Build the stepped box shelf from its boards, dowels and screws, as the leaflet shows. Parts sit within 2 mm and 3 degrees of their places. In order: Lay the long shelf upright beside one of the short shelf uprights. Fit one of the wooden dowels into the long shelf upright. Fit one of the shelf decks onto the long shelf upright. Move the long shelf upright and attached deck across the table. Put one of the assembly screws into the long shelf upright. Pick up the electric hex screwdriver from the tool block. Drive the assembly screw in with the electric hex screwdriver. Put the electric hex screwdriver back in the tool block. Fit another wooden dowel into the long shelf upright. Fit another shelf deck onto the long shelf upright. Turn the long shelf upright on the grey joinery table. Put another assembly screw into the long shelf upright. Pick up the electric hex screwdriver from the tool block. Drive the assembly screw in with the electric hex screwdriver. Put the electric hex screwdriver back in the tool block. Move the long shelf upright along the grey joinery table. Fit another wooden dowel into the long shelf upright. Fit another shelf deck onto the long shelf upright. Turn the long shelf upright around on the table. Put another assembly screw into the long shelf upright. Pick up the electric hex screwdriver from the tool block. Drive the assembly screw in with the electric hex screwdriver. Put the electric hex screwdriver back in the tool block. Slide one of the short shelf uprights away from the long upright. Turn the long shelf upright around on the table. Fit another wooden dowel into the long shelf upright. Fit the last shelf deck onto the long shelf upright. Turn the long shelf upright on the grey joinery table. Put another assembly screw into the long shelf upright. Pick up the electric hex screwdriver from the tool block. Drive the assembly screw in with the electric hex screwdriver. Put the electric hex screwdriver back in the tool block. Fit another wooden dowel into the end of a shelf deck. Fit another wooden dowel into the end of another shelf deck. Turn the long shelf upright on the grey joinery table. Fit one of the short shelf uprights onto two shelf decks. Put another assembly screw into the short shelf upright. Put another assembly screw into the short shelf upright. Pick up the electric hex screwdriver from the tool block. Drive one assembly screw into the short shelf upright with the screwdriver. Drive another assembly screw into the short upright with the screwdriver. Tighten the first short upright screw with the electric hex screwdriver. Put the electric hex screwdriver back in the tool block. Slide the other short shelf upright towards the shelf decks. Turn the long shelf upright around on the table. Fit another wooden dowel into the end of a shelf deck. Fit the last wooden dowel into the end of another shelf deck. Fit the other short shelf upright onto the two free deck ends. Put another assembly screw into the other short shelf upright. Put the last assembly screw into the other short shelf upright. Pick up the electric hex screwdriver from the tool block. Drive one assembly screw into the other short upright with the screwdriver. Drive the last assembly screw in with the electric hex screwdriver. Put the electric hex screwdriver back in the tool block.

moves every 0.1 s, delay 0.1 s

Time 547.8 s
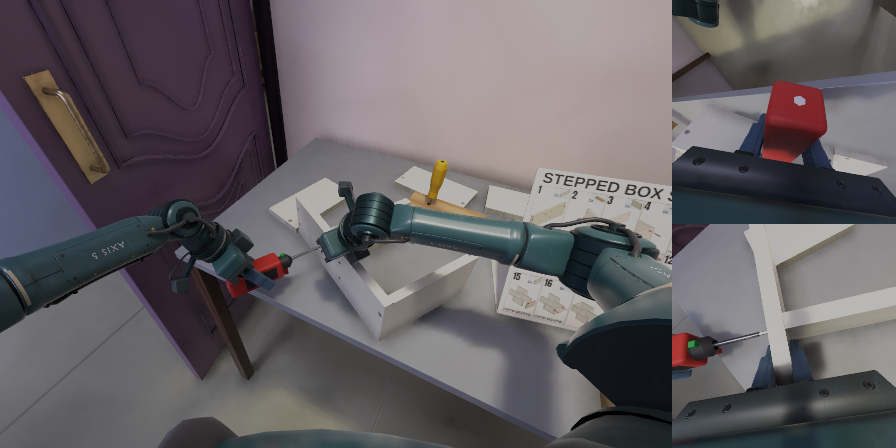C541 R498622367473585546586500551018e585573317 L464627351550585515448516584042e407559277 E478542

L500498501501502499500
L500498500499501498500
L499498498
L497498497
L495499496
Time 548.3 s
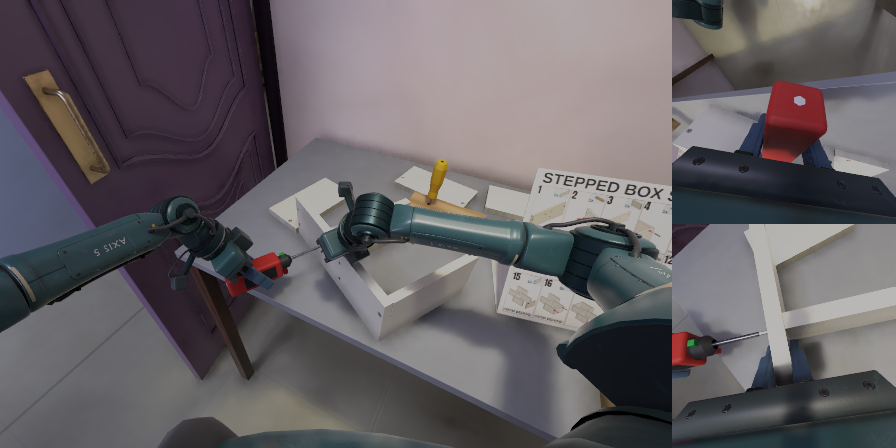C541 R498622367472585546586500551018e585573317 L464626351550586512449518584042e408559277 E478542

L494499496
L494500497
L495499497500500499500
hold
hold
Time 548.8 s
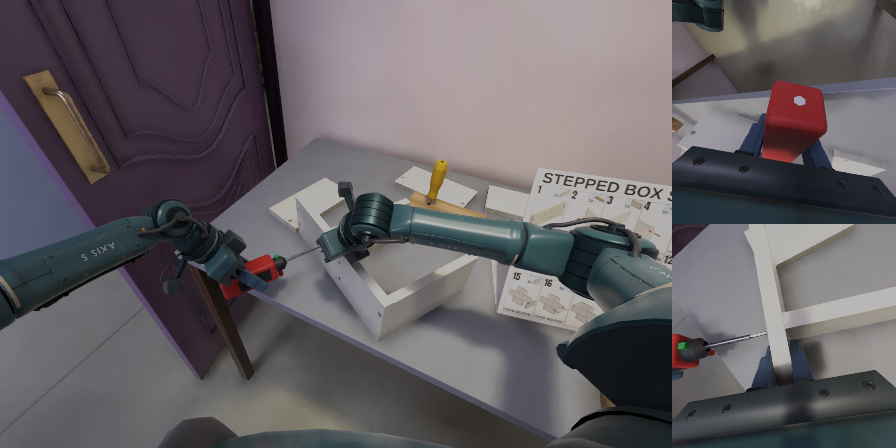C541 R498622367473585546586500551018e585573317 L462626349551585513450518584042e405559276 E478542

hold
hold
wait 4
R500500500500501499522 L492494496
L486488492
L485476492
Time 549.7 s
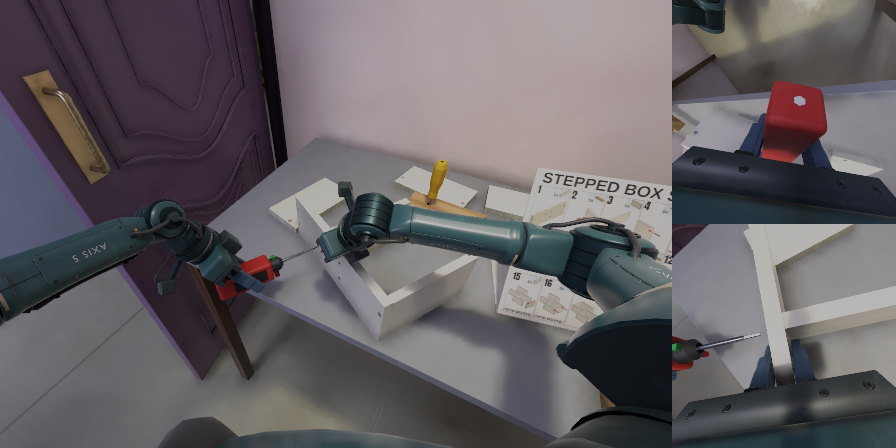C541 R498622367473585546586500551026e585573317 L459625348552585513450518584042e404559275 E478542

L490467494
L493468496
R501498500 L496477496
R501488500 L497488498
R500475500
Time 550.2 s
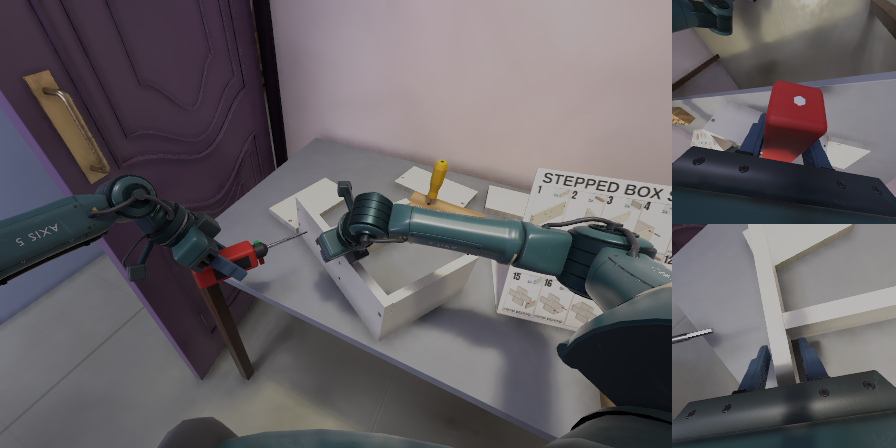C541 R498622367474585546586500550040e585573317 L455611345552585513449518584042e396551271 E478542

R500463500
R500457500
R500463500
R500474500
R500486500
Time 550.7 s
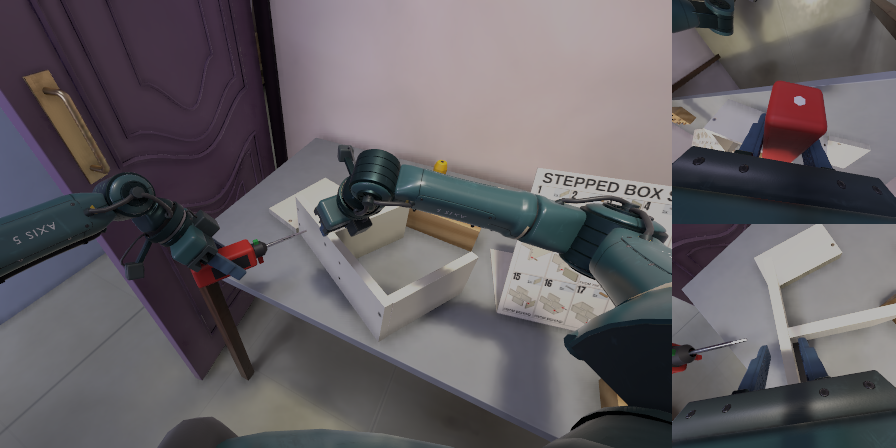C541 R498604367474585546586500551040e585567320 L454611345552585513450518584042e396551271 E478542

hold
hold
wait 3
R500501500
hold
hold
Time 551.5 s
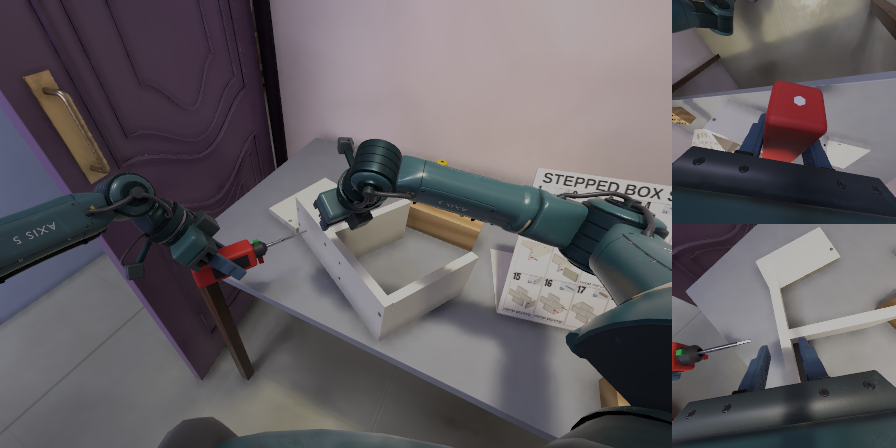C541 R498601367474585546586500551040e585566321 L455611345552585513450518584042e396551271 E478542

hold
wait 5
L498488492501501501500
L495476483502503502500
L491469473503505504500
L490470466503507505500
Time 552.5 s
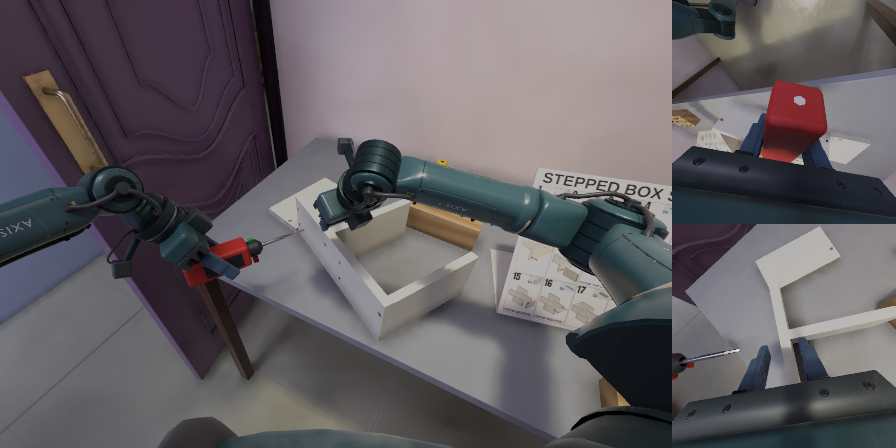C541 R498601367474585546586500551040e585566321 L454607342551585513451516586042e392548268 E478542

L491479467503507505500
L493490473502505504500
L496497485501503502500
hold
hold
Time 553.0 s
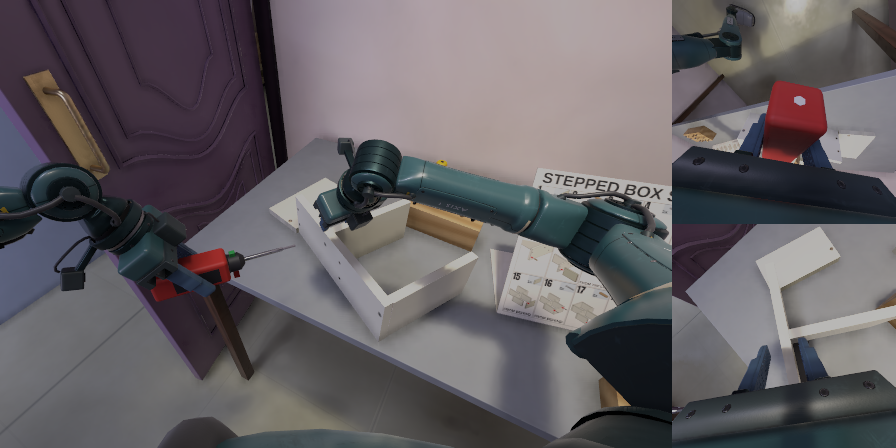C541 R498601367474585546586500551040e585566321 L450598327545588513458508590042e383541259 E478542

L500499500
hold
B500501495
B501502486
B501503476
B502504467
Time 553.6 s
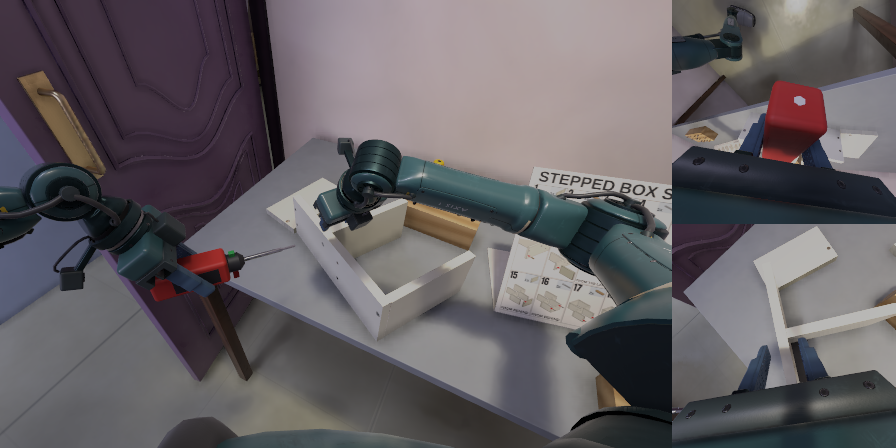C541 R498601367474585546586500551040e585566321 L450598327545588512459509591042e383541259 E478542

B502505458
B503506450
B503507442
B503507435
B504508430
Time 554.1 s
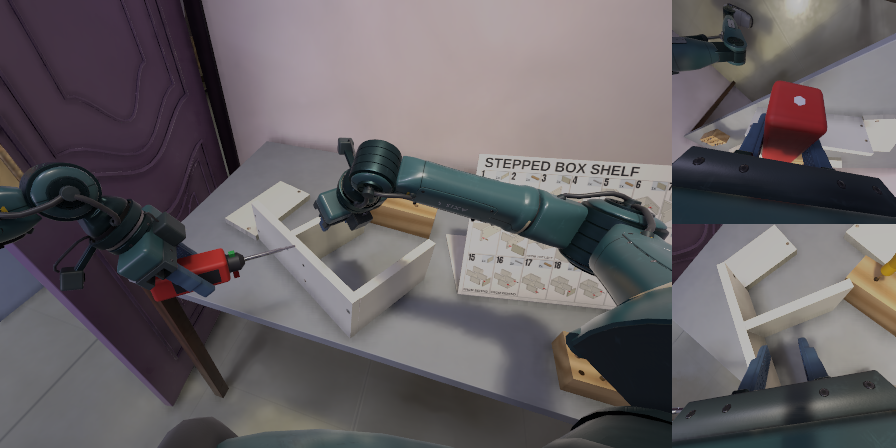C541 R498601367474585546586500551040e585566321 L450598327545588512459509591042e383541259 E478542

B504509426
B504509422
B505509420
B505509419
B505510419
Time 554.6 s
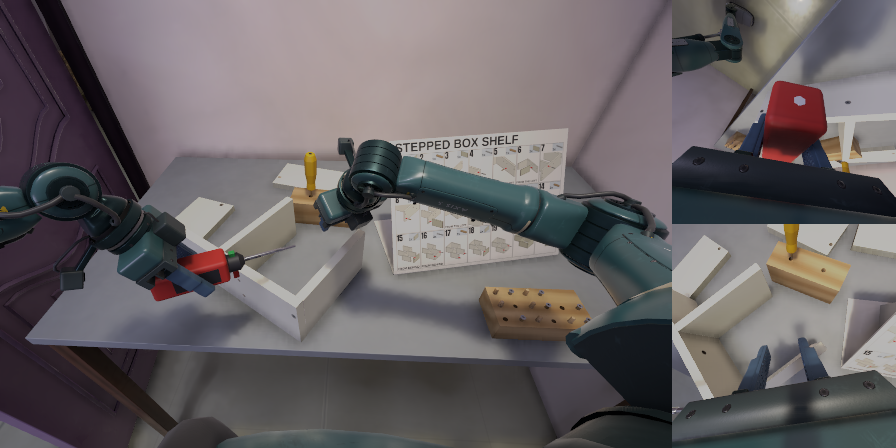C541 R498601367474585546586500551040e585566321 L450598327545588512459509591042e383541259 E478542

B504510420
B504509423
B504508427
B504508433
B503507439
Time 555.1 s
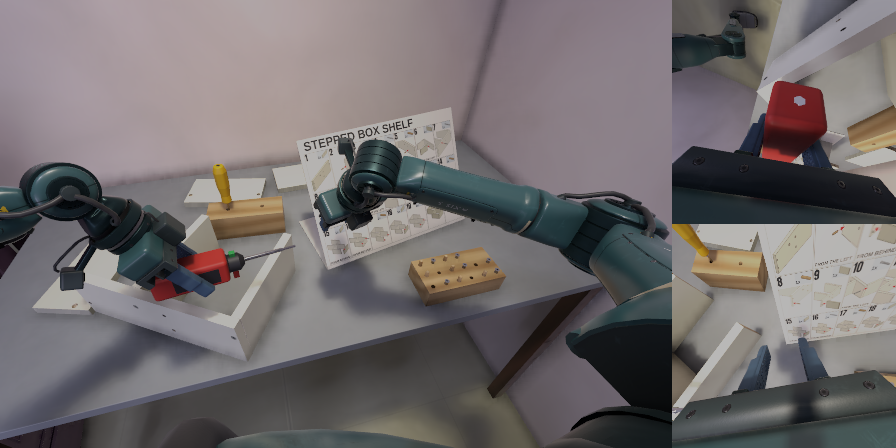C541 R498601367473585546586500551040e585566321 L450598327545588512459509591042e383541259 E478542

B503506445
B503505453
B502505461
B501504470
B501503480
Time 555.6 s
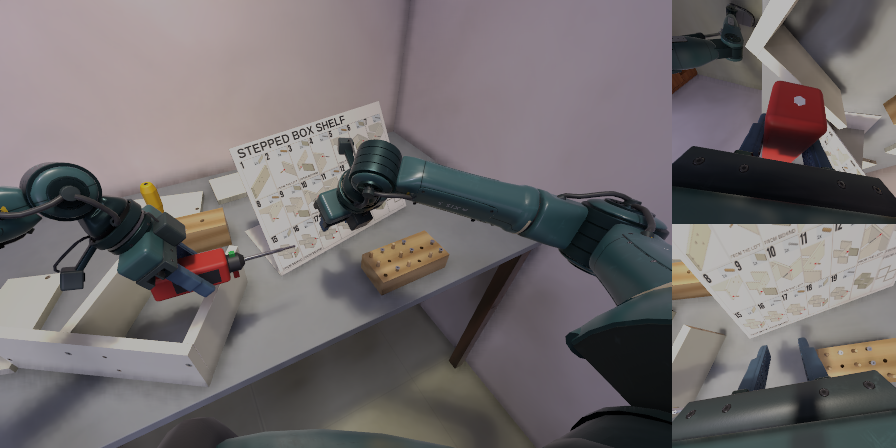C541 R498601367473585546586500551040e585566321 L450598327545588512459509591042e383541258 E478542

B501501490
hold
hold
hold
hold
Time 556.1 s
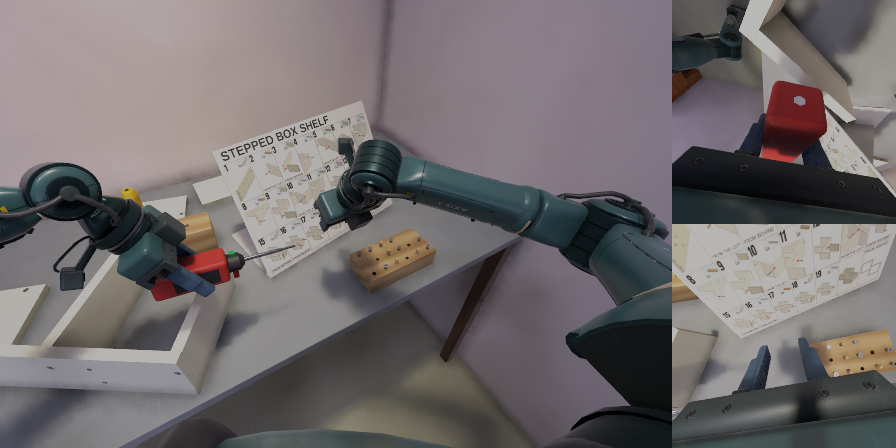C541 R498601367474585546586500551040e585566321 L450598327545588512459509591042e383541259 E478542

L499499501501501501500
L496500505504505505500
L492500510507509510500
L488500515510514516500
L486500518512518520500
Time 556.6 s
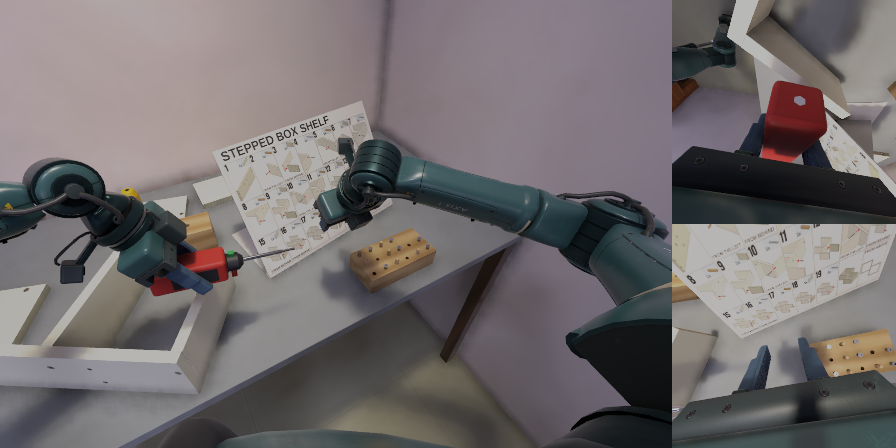C541 R498601367474585546586500551040e585566321 L448598330540591514465501594042e384539260 E478542

L485499521512519521500
L486499522512520521500
L488497523512520521500
L490496524512519522500
L492495524512519522500
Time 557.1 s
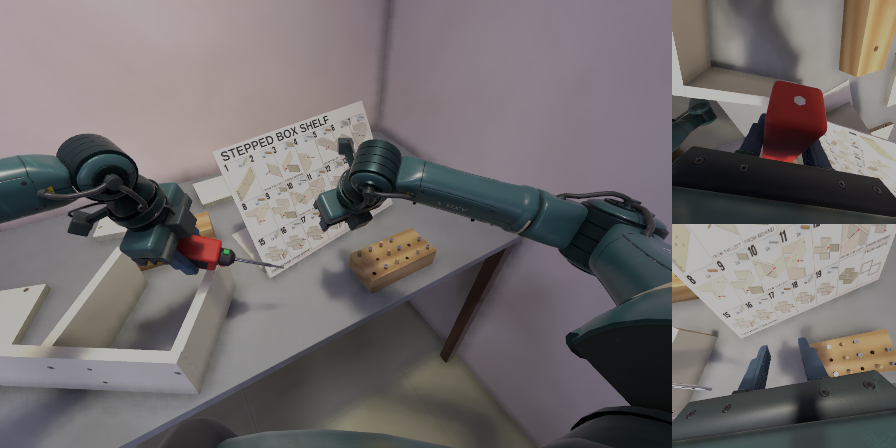C541 R498601367474585546586500551040e585566321 L440598341510596526505474596042e390534267 E478542

L494495524511519522500
L497494524511519522500
L501492523511519522500
L505491522511519523500
L508490521511518523500e519490512
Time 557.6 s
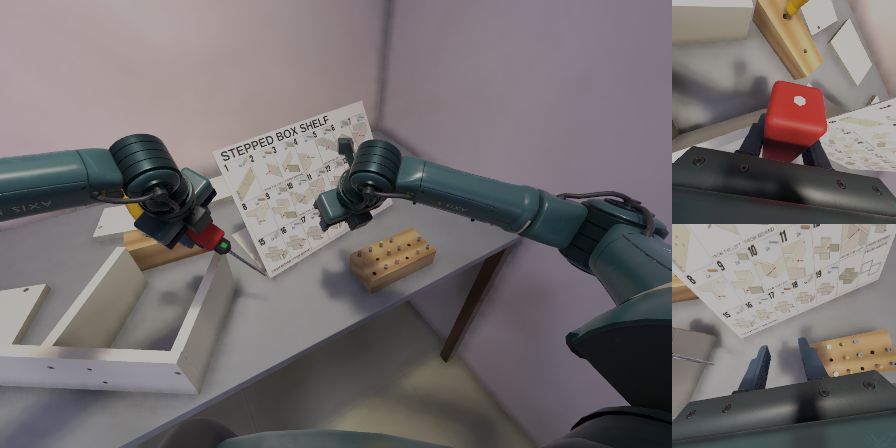C541 R498601367474585546586500551040e585566321 L437595354484587546551467579042e399529274 E478542

L512489519511517523500e521489512
L516489518511517523500e523489512
L520489515511517524500
L523489512511515523500
L521490509509512518500
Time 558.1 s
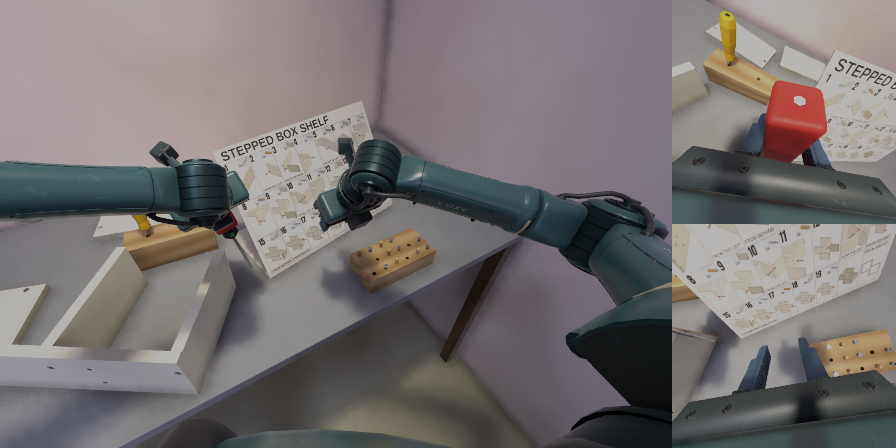C541 R498601367474585546586500551040e585566321 L444590365469565570585486551042e411524281 E478542

L516492506507508513500
L509495502504504507500
hold
L500499500
hold
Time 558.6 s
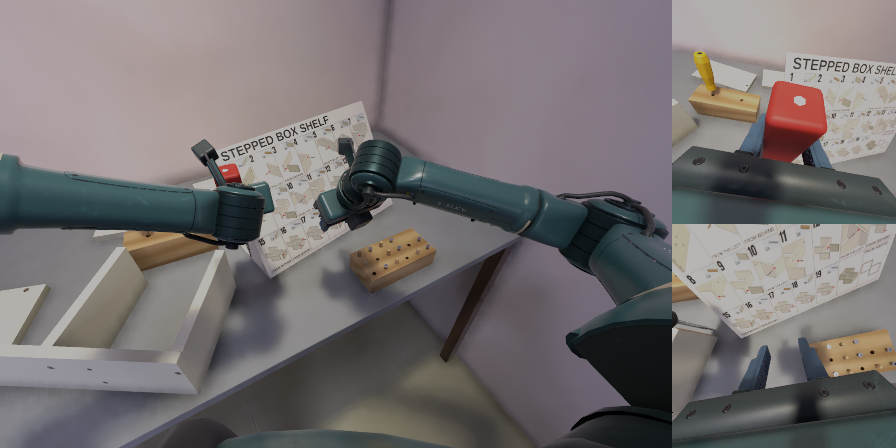C541 R498601367474585546586500551040e585566321 L451587368467550580592500539042e418523284 E478542

hold
hold
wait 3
L488499505
L475498512500500501500
L462496518499499501500
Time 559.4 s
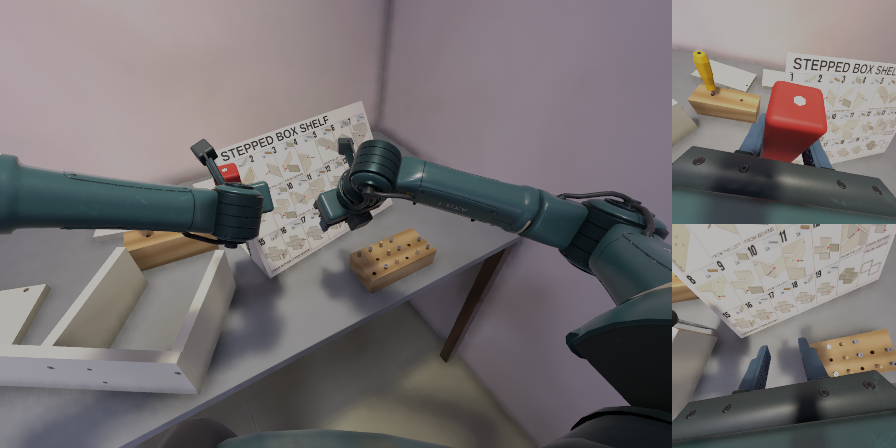C541 R498601367474585546586500551040e585566321 L451587368467550580592499539042e417523284 E478542

L456495521e485499493
L452495522e486498493
L452495523500499500500
L452495523
L455496522499499501500
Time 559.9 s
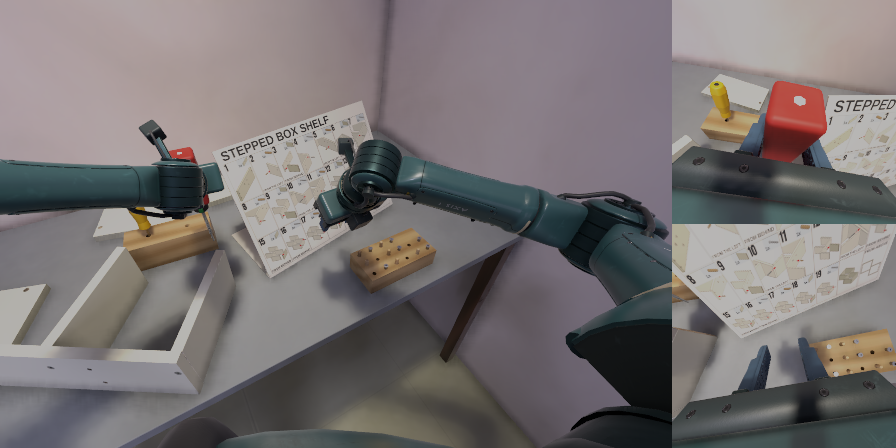C541 R498601367474585546586500551040e585566321 L429586378465551579592501540042e409524280 E478542

L463498521500499501500
L473501520
L483504519
L490505518
L497503511
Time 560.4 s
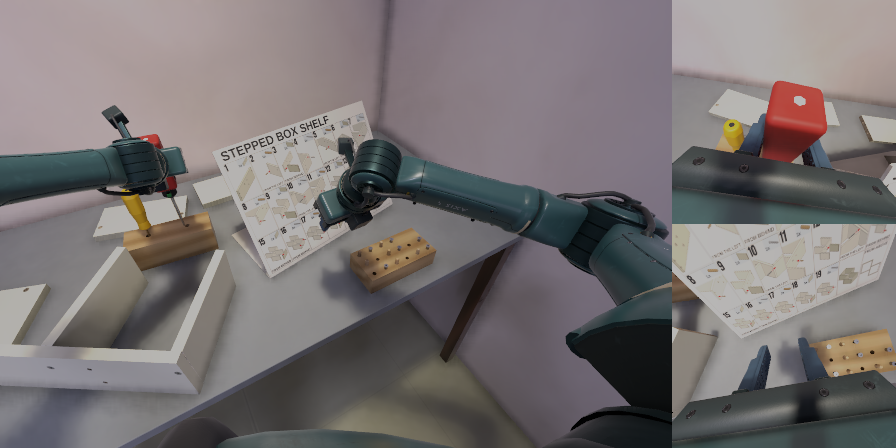C541 R498601367474585546586500551040e585566321 L408585391464551578591501541042e409530281 E478542

L500501503500500500500
hold
hold
hold
L501499500
L501501500
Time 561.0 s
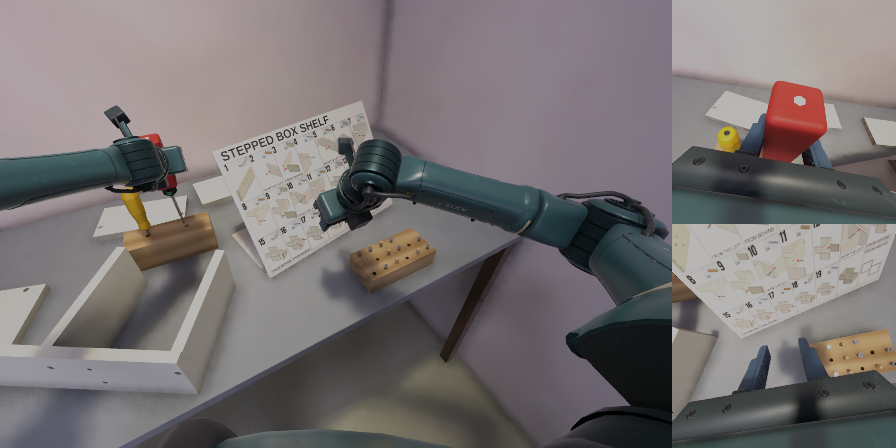C541 R498601367474585546586500551040e585566321 L406587394464551578591501541042e411532282 E478542

L502506501
L502510501
L502510501e505505503
L500506501500499500500e505503502
L501503500e503501501
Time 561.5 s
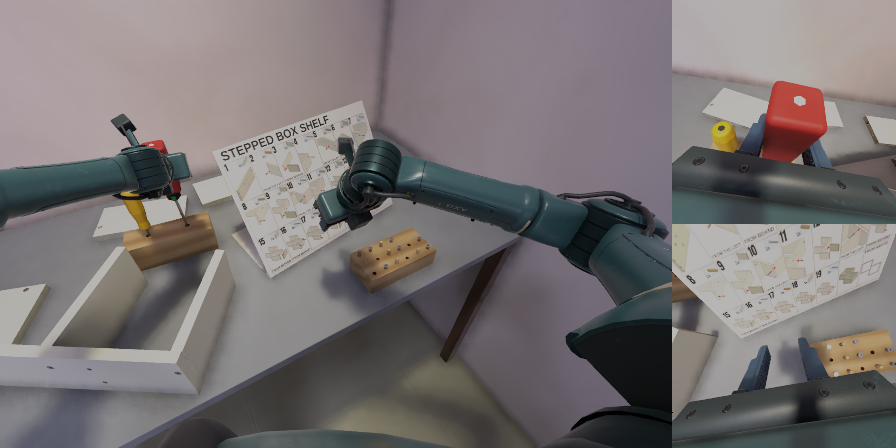C541 R498601367474585546586500551040e585566321 L407591395464551578591501541042e413534283 E478542

hold
hold
hold
hold
L500504500
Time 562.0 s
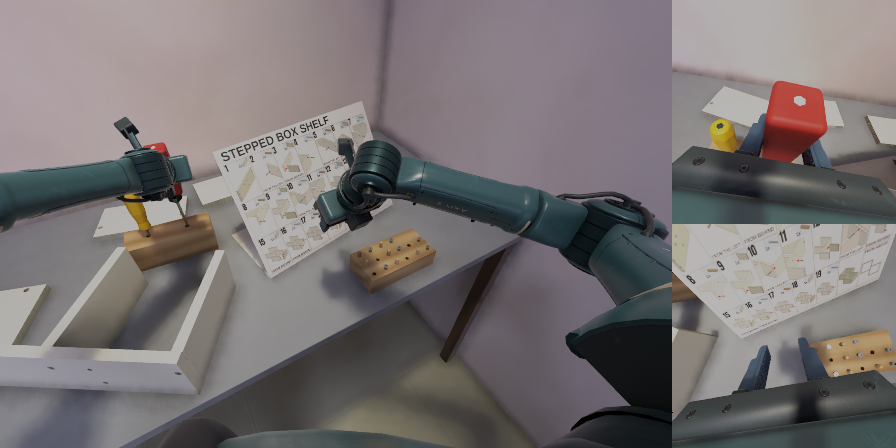C541 R498601367474585546586500551040e585566321 L407592395463551578591501542042e414535284 E478542

L501510499
L501518499
L500521500
L500520500
L501516500
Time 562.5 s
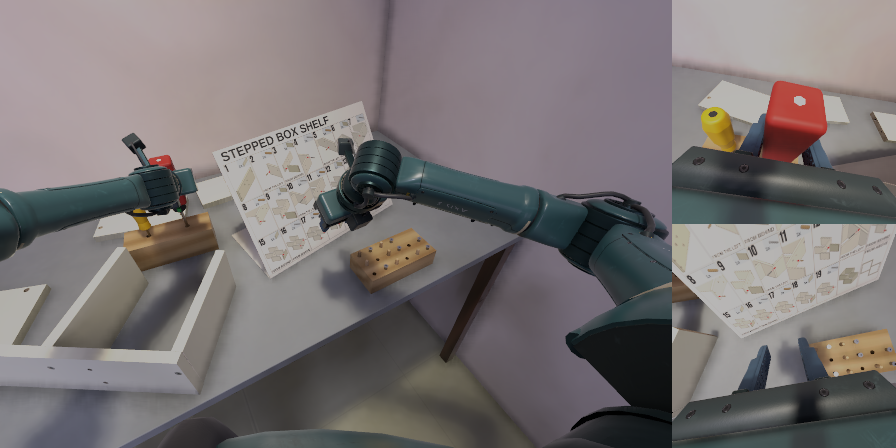C541 R498601367474585546586500551040e585566321 L407599395463551578591502542042e415540284 E478542

L501512499
L501510499
L500505500
hold
hold
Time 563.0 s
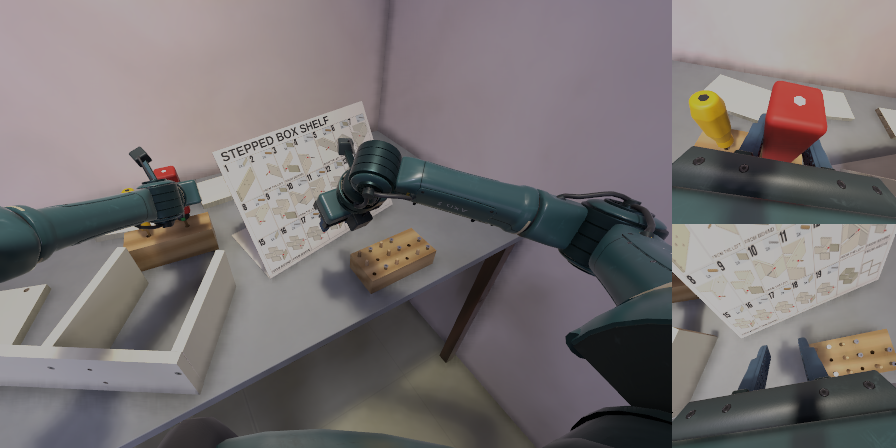C541 R498601367474585546586500551040e585566321 L407605395463551578591502542042e417545285 E478542

L500500499500500499528
hold
hold
L500501500500500500500
hold
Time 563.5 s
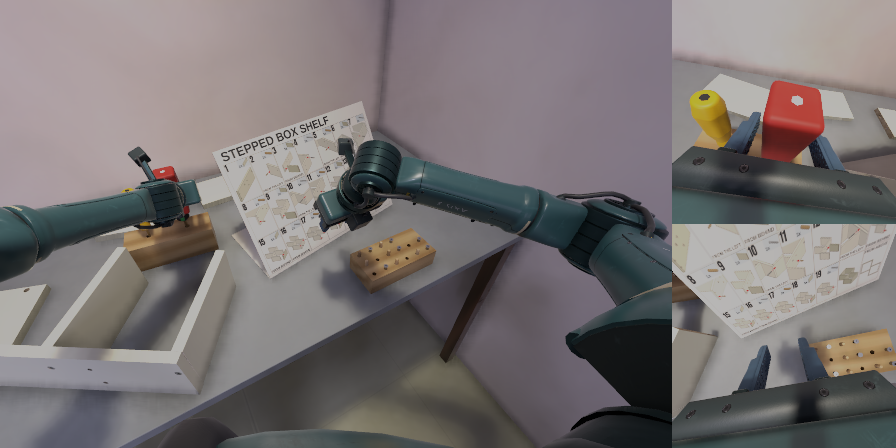C541 R498601367474585546586500551040e585566321 L407605395464551578591501542063e417545285 E478542

hold
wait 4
L501500498
L505500490
L509499480e484484495
L512498475
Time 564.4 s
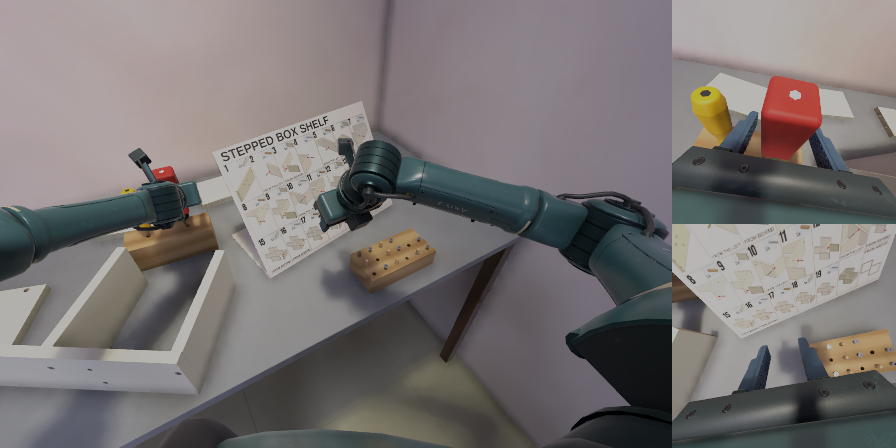C541 R498601367474585546586500551040e585566321 L408605393463551578591501542070e415544284 E478542

L513497472
L515494468
L517490465e482481489
L515489468e487481491
L511491475
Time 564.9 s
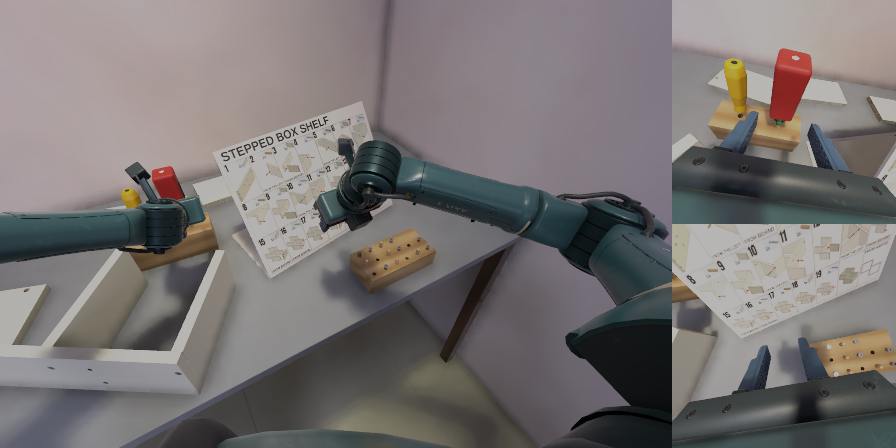C541 R498601367474585546586500551040e585566321 L416603376464551578591501542070e405534279 E478542

L506495487
L502499496500500500500
hold
hold
hold
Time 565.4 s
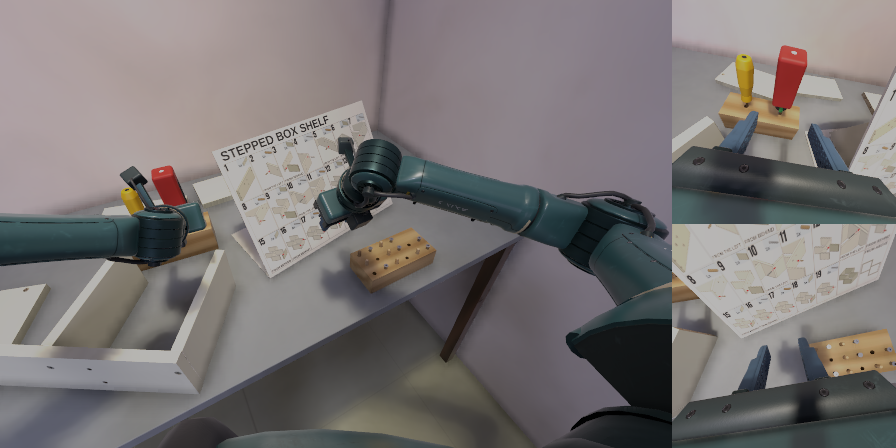C541 R498601367474585546586500551040e585566321 L419600370464551578591501542070e402531277 E478542

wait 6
L496499486498493498470
L491497470497485495500
L486496456495478492500e487490489
L482498447494474490500e487488488
L482499442493471490500
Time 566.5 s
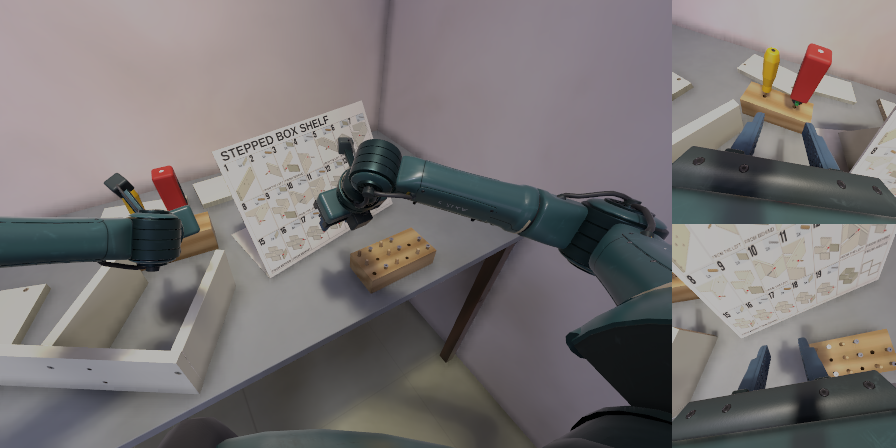C541 R498601367474585546586500551040e585566321 L416599358453557567581497558049e399528274 E478542

L482501440493471490500
L482502440493471490500
L483503439492470490500e483499483
L484504440492470490500e482500481
L486505443493472490500e482500479
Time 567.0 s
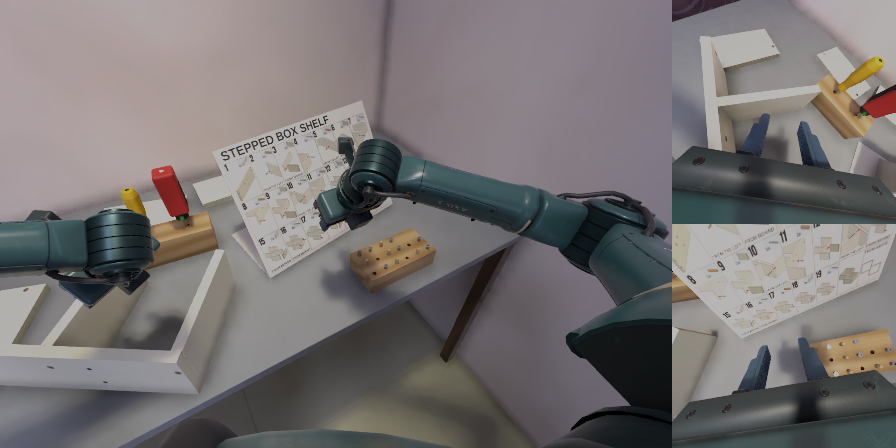C541 R498601367474585546586500551040e585566321 L407600326440574530539494592040e390526265 E478542

L489506453494477492500e484503481
L492504466496483495500e488503485
L496502482498491497500
hold
hold
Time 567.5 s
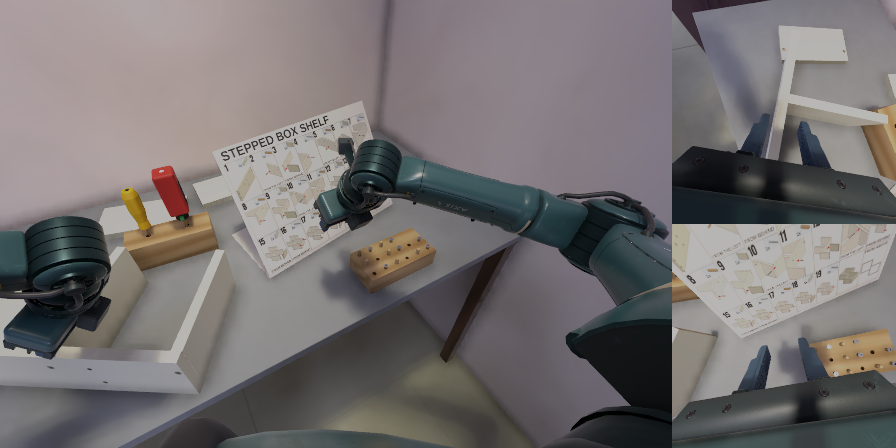C541 R498601367474585546586500551040e585566321 L402602305444583503504499600040e383527257 E478542

hold
hold
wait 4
L499514499499499501500
L498529499
L498537500
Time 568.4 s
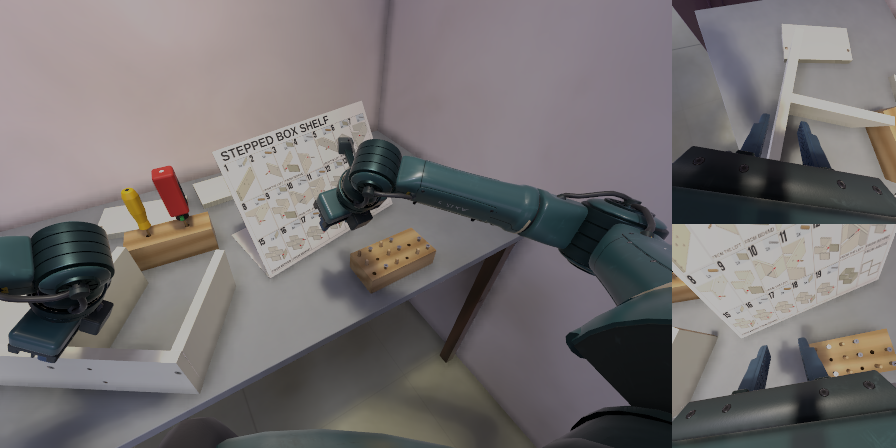C541 R498601367474585546586500551040e585566321 L402606305443582501503501600040e383528257 E478542

L499538500
L500534500
L500528500
L500516500
hold
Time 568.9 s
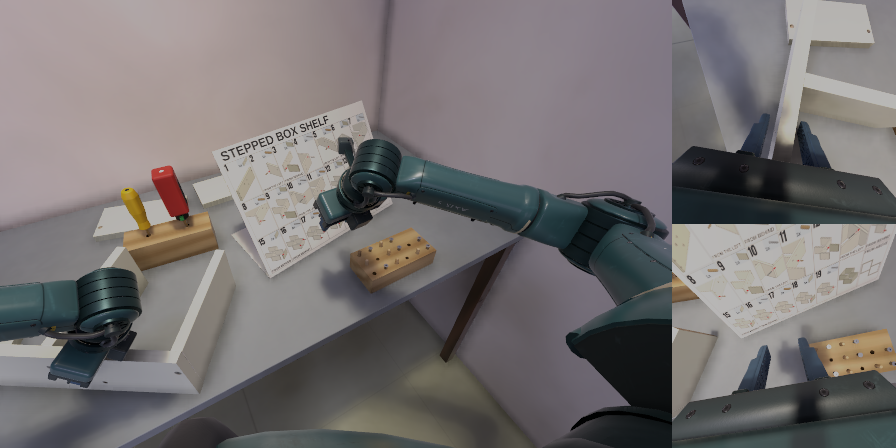C541 R498601367474585546586500551040e585566321 L401622305443582501503501600040e385539261 E478542

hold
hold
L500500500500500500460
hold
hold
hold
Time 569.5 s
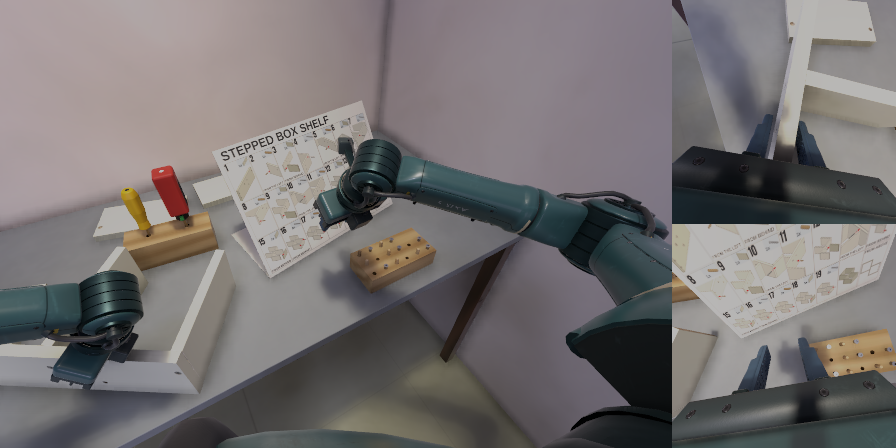C541 R498601367474585546586500551040e585566321 L402623305443582501503500600027e385540261 E478542

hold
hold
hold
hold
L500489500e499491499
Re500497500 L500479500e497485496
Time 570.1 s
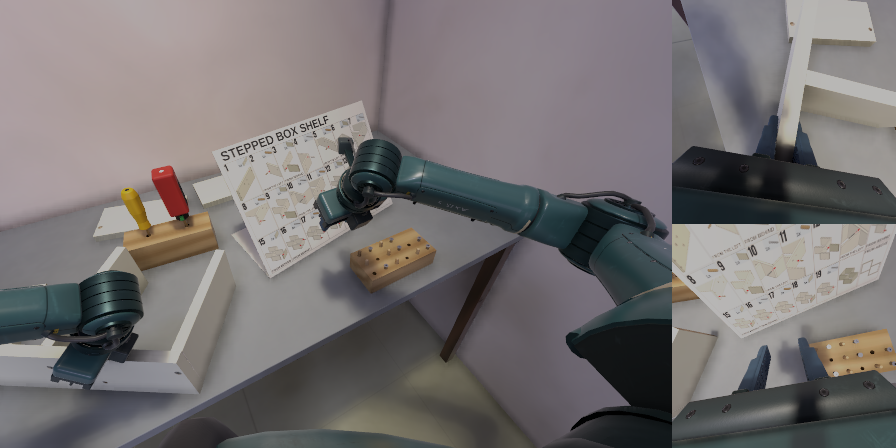C541 R498601367474585546586500551040e585566321 L402623305443582501503501600018e385540261 E478542

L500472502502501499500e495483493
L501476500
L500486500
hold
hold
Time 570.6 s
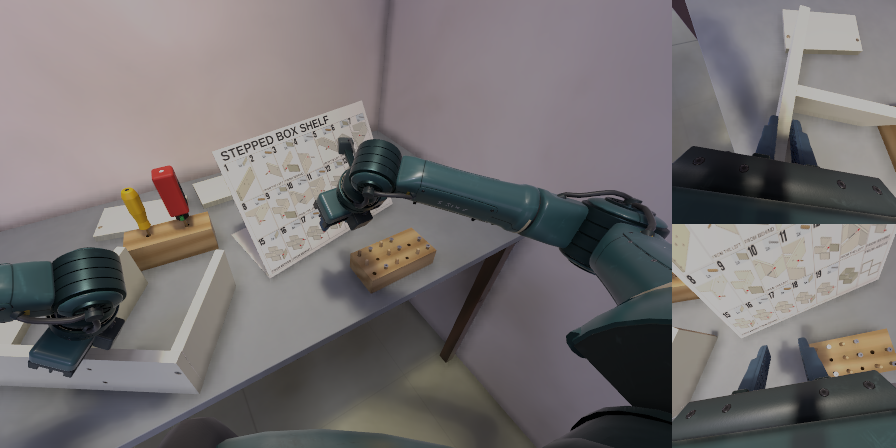C541 R498601367474585546586500551040e585566321 L402613305444583502504500600018e383533259 E478542

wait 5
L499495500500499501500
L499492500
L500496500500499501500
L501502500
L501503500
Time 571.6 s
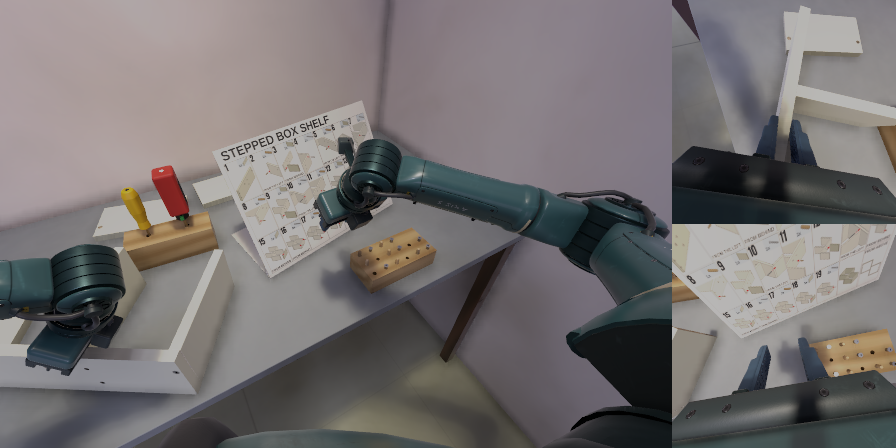C541 R498601367474585546586500551040e585566321 L401613305444583501503500600017e383533259 E478542

hold
hold
L501500500499500501517
hold
hold
hold
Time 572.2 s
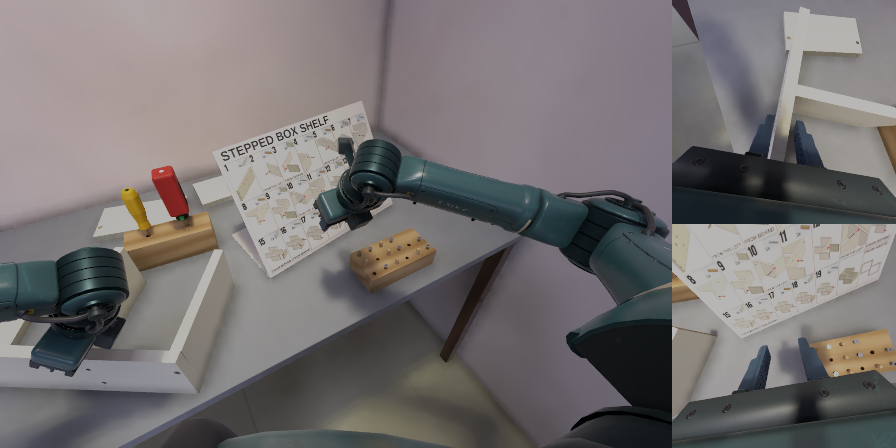C541 R498601367474585546586500551040e585566321 L402613305443582501503500600028e384533259 E478542

hold
hold
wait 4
L500506500
L500516500
L500522500
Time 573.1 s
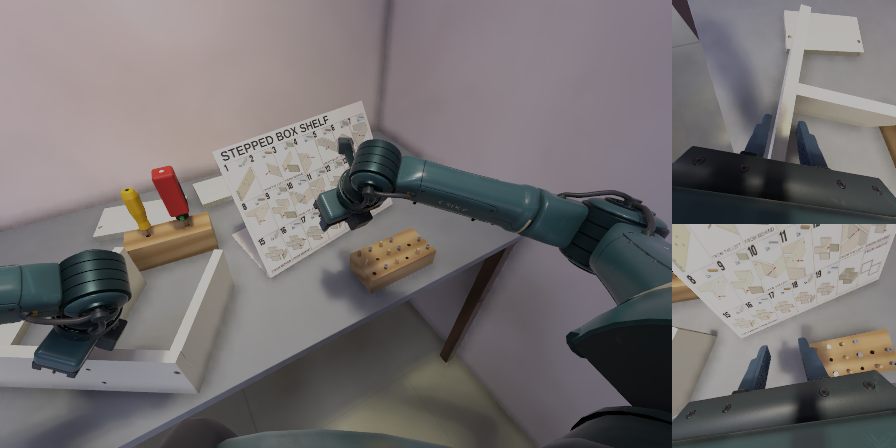C541 R498601367474585546586500551040e585566321 L402615305443582501503501600034e384534260 E478542

L500523500
L500517500
L500508500
hold
L500500500
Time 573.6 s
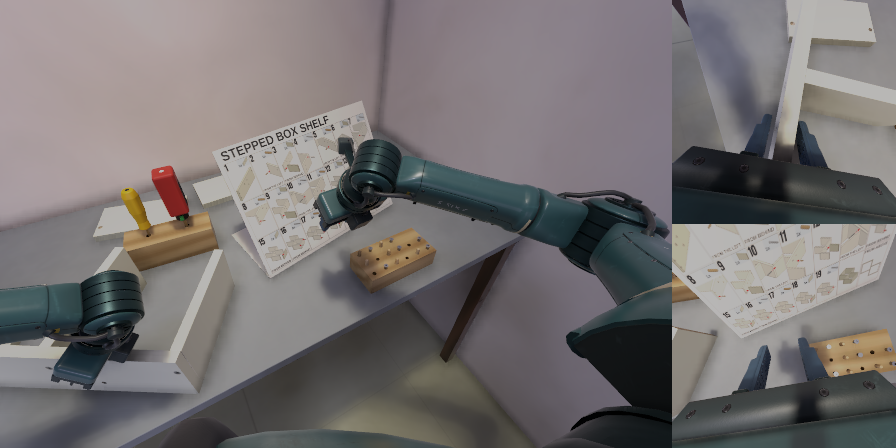C541 R498601367474585546586500551040e585566321 L402623305443582501503501600034e385539261 E478542

hold
L500500500500500500466
hold
hold
hold
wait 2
